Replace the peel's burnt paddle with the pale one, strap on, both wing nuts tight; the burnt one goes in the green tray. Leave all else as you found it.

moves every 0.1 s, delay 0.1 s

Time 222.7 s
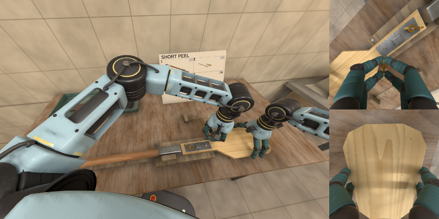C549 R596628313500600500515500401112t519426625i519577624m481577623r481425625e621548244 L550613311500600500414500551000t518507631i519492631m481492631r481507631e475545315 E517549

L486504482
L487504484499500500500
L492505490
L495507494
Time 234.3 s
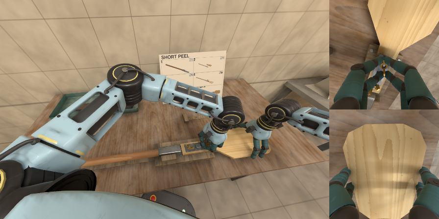C549 R596628313500600500515500401112t518426625i519577624m481578623r481425625e621548244 L546620305500600500528500404000t518506630i519493631m481494630r481507631e472552317 E517549

L500499499500552499500t500499500i500499500m500500499r500499500
L500494499500528499500t500502500i500498500m500498500r500502500
L499486499500504500500t500504500i500496500m500496500r500504500
L499482500500478500500t500507500i500494499m500493500r500506499
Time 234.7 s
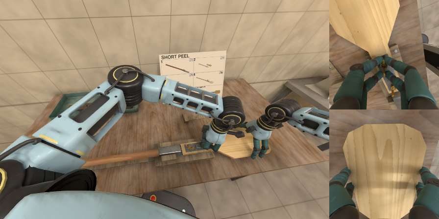C549 R596628313500600500515500401112t518426625i519577624m481578623r481425625e621548244 L546619305500600500474500403003t518508630i519489632m481492630r481510632e472552317 E517549

L498486500500453500500t500507500i500494499r500506499
L499493500500435500500t500505501i500496500m500495501e500491499
L499497499500425500500r500502500e503491498
L499499499500421500500
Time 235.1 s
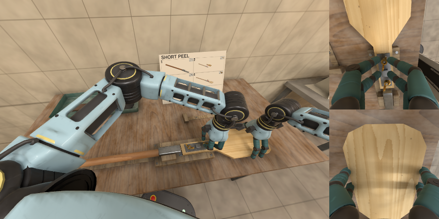C549 R596628313500600500515500401112t518426625i519577624m481578623r481425625e621548244 L546615305500600500524500403015t518515630i519484631m481485631r481516630e471549317 E517549

L499499499500420500500
L499500499500420500500
L499500500500420500500
L499500500500419500500
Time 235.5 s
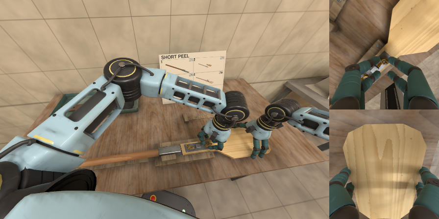C549 R596628313500600500515500401112t518426625i519577624m481578623r481425625e621548244 L546615305500600500590500457016t518516631i519484631m481484631r481516631e472547317 E517549

L499499500500419500500
L499499499500419500500
L499499499500420500500
L499500499500420500500
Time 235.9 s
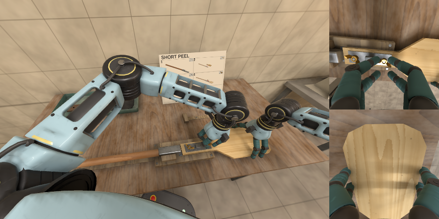C549 R596628313500600500515500401112t518426625i519577624m481578623r481425625e621548244 L546615305500600500590500544016t518516631i519484631m481484631r481516631e472545316 E517549

L499500499500420501500e503489496
L499505499500434501500t500495500i500506500m500505500r500496500
L499513500500461500500
L499516500500484500500t500495500i500506500m500505500
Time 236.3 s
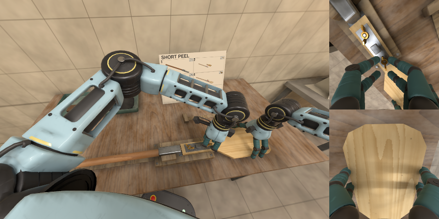C549 R596628313500600500515500401112t518426625i519577624m481577623r481425625e621548244 L546617305500600500525500597009t518512631i519487631m481487631r481514631e473543315 E517549

L499512500t500495500i500506500m500505500r500496501
Lt500495500i500506500m500505500r500496501
Lt500495500i500503500m500505500r500496500
Lt500501500i500500499m500505500r500494500
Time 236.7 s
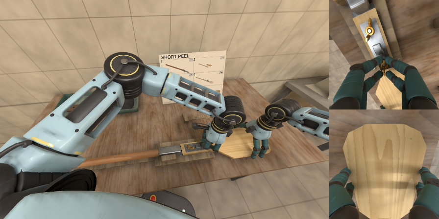C549 R596628313500600500515500401112t518426625i519577624m481577623r481425625e620548244 L546620305500600500522500598001t518508631i519491632m481492631r481510632e473544315 E517549

Lt500495497i500510495m500508496r500492496
Lt500485492i500525486m500522487r500478488
Lt500477486i500535476m500533476r500467477
L499500500500504500500t500476485i500537473m500534474r500465474
L499500500500525500500
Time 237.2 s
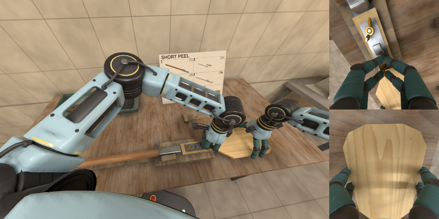C549 R596628313500600500515500401112t518426625i519577624m481578623r481425625e620548244 L546620305500600500522500597000t518506630i519493631m481494631r481508631e473544315 E517549

L499500499500549500500
L499500499500567499500
Rt501532508 L499500499500576499500
L499500499500579499500
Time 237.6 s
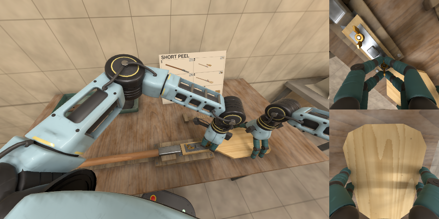C549 R596628313500600500515500401112t518426625i519577624m481578623r481425625e621548244 L546620305500600500568500574000t518506630i519493631m481494631r481508631e473546316 E517549

L499500499500580500500
L499500499500580500500
L499500499500581500500
L499500499499581499500
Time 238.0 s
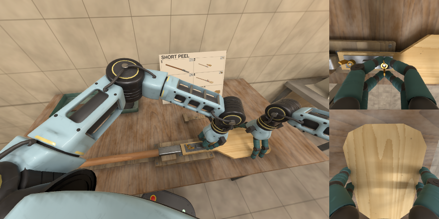C549 R596628313500600500515500401112t519426625i519577624m481577623r481425625e621548244 L546620305499600500600501494000t518506630i519493631m481494631r481508631e473549316 E517549

L499500499499581499500
L499500499500580499500
L499500499500580500500
L499500499500581500500
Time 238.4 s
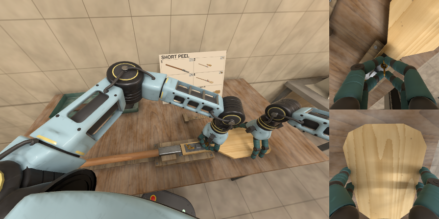C549 R596628312500600500515500401112t519426625i519577624m481577623r481425625e621548244 L546620305500600500548500413000t518506630i519493631m481494631r481508631e472551317 E517549

L499500499500578500500t500482490i500529482m500527482r500473482
L499500499499561500500t500494497i500511495m500510495r500490495
L499498499499540500500t500501500i500499500m500499500r500501500
L499491499500514500500t500503500i500497500m500497500r500503500
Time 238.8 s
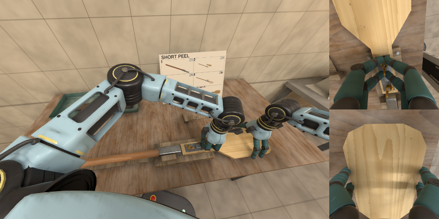C549 R596628312500600500515500401112t519426625i519577624m481577623r481425625e621548244 L546620305500600500478500402000t518507630i519491631m481493631r481509631e472552317 E517549

L499483499500492500500t500505500i500496500m500495500r500505500
L499483499500465500500t500508500i500494499m500491499r500507499e500488499
L499489500500443500500t500506501m500493500r500505500e500490499
L499496500500429500500t500504501e502490498
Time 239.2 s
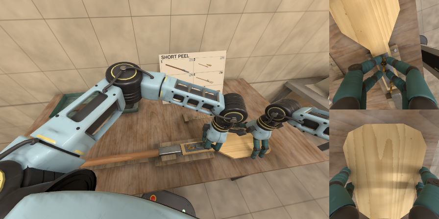C549 R596628312500600500515500401112t519426625i519577624m481577623r481425625e621548244 L546616305500600500495500400011t518513630i519486631m481487631r481514631e471549317 E517549

L499499500500423500500i500499500e503493498
L499499499500421500500
L499499500500420500500
L499499500500419500500
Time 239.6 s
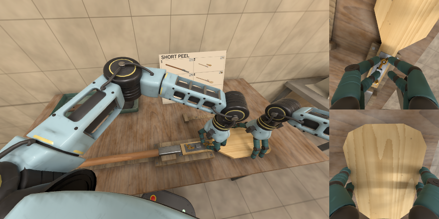C549 R596628313500600500515500401112t519426625i519577624m481577623r481425625e621548244 L546615305500600500572500430016t518516631i519484631m481484631r481516631e472547317 E517549

L499500500500419500500
L499500499500419500500
L499500499500420500500
L499500499500420501500
